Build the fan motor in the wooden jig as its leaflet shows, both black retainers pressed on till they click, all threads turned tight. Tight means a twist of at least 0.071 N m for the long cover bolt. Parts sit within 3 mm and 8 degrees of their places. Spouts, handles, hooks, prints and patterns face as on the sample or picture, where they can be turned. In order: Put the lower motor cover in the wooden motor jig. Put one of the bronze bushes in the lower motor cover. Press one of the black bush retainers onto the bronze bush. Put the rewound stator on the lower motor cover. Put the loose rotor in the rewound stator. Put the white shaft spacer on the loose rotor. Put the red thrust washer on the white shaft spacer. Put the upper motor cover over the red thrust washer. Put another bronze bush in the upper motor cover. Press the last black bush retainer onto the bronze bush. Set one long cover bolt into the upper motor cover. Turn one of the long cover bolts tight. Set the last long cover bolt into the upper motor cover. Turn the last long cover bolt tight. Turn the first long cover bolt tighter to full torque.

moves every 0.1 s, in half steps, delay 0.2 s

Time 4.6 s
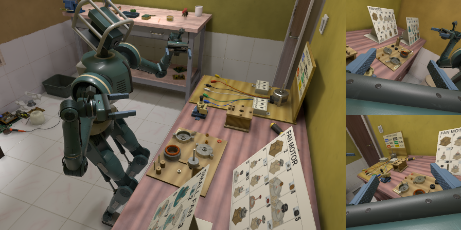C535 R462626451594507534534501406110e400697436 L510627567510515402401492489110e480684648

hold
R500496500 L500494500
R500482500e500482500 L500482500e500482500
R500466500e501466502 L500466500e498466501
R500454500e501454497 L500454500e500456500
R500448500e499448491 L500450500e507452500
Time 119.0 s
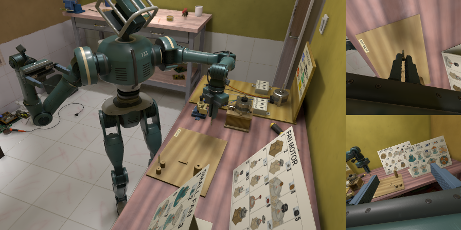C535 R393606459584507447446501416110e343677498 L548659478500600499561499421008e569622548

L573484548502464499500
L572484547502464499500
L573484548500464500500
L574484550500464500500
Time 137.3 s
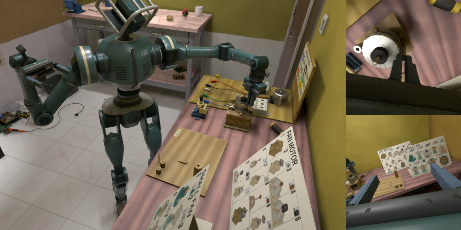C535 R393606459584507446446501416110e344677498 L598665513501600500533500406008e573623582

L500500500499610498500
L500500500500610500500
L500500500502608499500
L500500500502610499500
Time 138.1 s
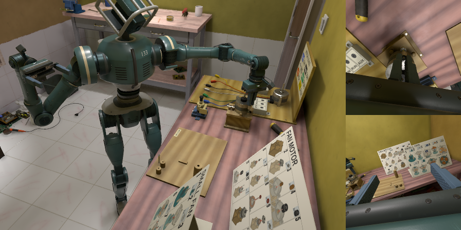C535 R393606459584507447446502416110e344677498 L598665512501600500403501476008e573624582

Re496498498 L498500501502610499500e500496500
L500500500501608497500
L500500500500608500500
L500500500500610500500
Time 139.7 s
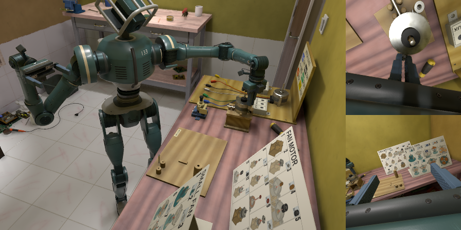C535 R393606459584507446446501416110e344677499 L598665512501600500588499547008e573623582

L500500500500454500506
L500500500500406500500
L500500500498390501500
L500500500498392501500
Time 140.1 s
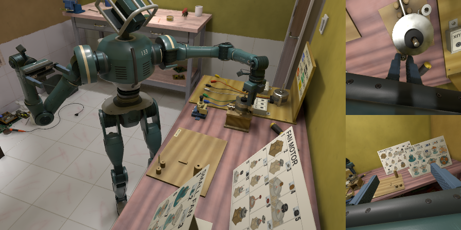C535 R393606459584507447446501416110e344677499 L598665513501600500574499567014e573623582

L500500500498392501500
L500500500501390502500
Re499500498 L500500500501390502500e500494500
L500500500498392501500
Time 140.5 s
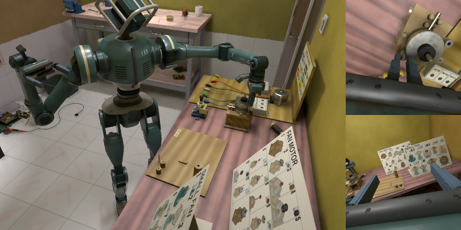C535 R393606459584507447446501416110e344677499 L598665513501600500500500600014e573623582

L500498500498392501500
L500500500500392500500
L500500500500392500500
L500502500500392500500
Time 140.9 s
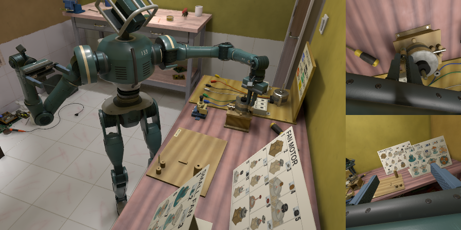C535 R393606459584507446446501416110e344677499 L598665513500600500426500567014e573623582

L500502500500390500500
L500500500498390501500
L500498500498392501500
Re499500498 L500500500500392500500e499494503
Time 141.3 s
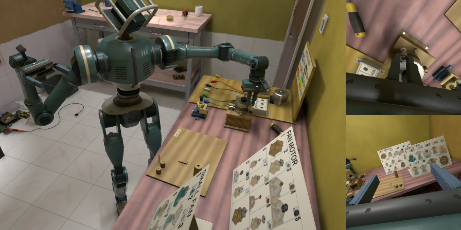C535 R393606459584507446446501416110e344677499 L598665513501600500400501490014e573624582

L500502500500390500500
L500500500498392501500
L500500500498392501500
L500500500500390500500
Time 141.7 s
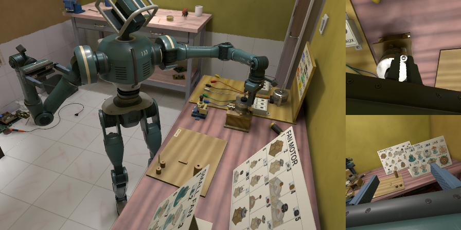C535 R393606459584507446446502416110e344677499 L598665513501600500440501420014e573623582

L500500500501390502500
L500500500499392503500
L500500500498390501500
L500500500500392500500
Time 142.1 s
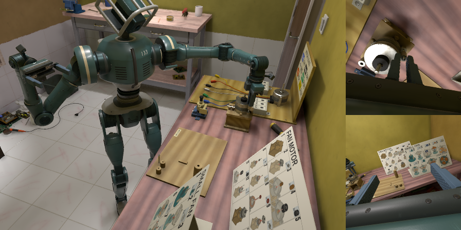C535 R393606459584507446446501416110e344677499 L598665513501600500519500402014e573624582

Re499500498 L500500500500390500500e500494500
L500500500500392500500
L500500500498390501500
L500500500499398503500
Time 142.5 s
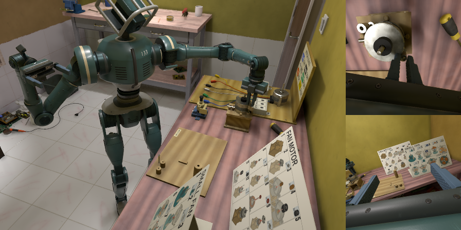C535 R393606459584507446446501416110e344677499 L598665512501600500585499448014e573623582

L500500500501438502500
L500500500500478500500
hold
hold
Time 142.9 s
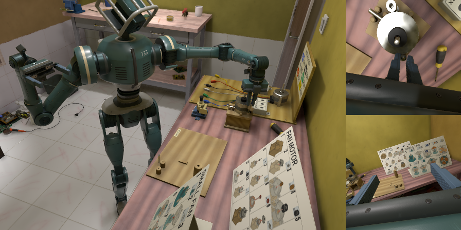C535 R393606459584507446446501416110e344677498 L598665512501600500600499505014e573623582

L500502500500546500494
L500502500502592499500
L500500500502610499500
L500500500500610500500
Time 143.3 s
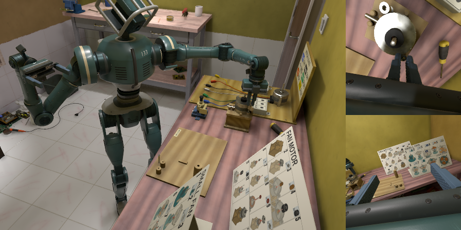C535 R393606459584507446446501416110e344677498 L598665512501600500598499481009e573624582

L500500500500608500500
L500500500500610500500e502494503
L500500500501610497500
L498498501501608497500
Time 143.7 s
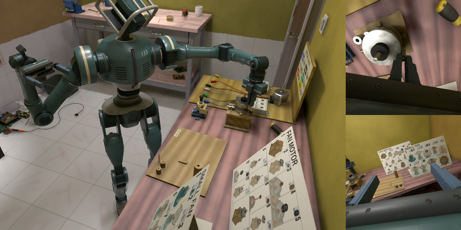C535 R393606459584507447446502416110e344677498 L598665512500600500551500414008e573624582

L498498501500610500500
L500498500500608500500
L501498502502608499500
L500498500502610499500
